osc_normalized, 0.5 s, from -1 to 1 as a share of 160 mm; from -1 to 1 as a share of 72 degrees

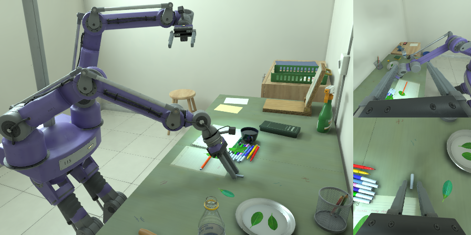R 716 69 16, 54 0 -84, 0 -100 0, 27. L 443 253 457, 27 -90 -36, -96 -28 0, 80. Camera 896 -767 617, -40 83 -40, 91 41 -6

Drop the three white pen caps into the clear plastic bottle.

[0.000, 0.000, 0.000, 0.000, 0.000, 0.000, 1.00, 0.000, 0.000, 0.000, 0.000, 0.000, 0.000, -1.00]
